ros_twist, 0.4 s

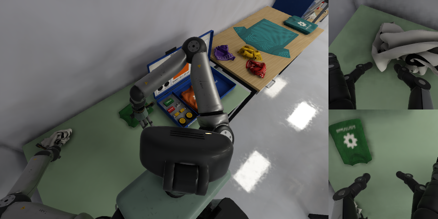R 453 -120 240, 8 0 -100, -100 -1 -8, 59, tips 0 -39 145, 23 103 129, 0 37 147, -23 100 131. L 736 425 34, 58 20 -79, 32 -95 0, 47, tips 0 33 145, 23 -101 131, 0 -32 147, -23 -102 130. Base. Camera 54 59 1053, 38 -36 -85, -65 -76 3

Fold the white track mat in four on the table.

right_twist: {linear: {x: 0.000, y: 0.000, z: 0.000}, angular: {x: 0.00, y: 0.00, z: 0.00}}
right_gripper: {position: 0.059}
right_thumb: {thumb_x: 0.000, thumb_y: 0.000, thumb_z: 0.000}
right_index: {index_x: 0.000, index_y: 0.000, index_z: 0.000}
right_middle: {middle_x: 0.000, middle_y: 0.000, middle_z: 0.000}
right_ring: {ring_x: 0.000, ring_y: 0.000, ring_z: 0.000}
left_twist: {linear: {x: 0.005, y: 0.003, z: -0.012}, angular: {x: 0.00, y: 0.00, z: 0.00}}
left_gripper: {position: 0.048}
left_thumb: {thumb_x: 0.000, thumb_y: 0.000, thumb_z: 0.000}
left_index: {index_x: 0.000, index_y: 0.000, index_z: 0.000}
left_middle: {middle_x: 0.000, middle_y: 0.000, middle_z: 0.000}
left_ring: {ring_x: 0.000, ring_y: 0.000, ring_z: 0.000}
cmd_vel: {linear: {x: 0.000, y: 0.000}, angular: {z: 0.000}}
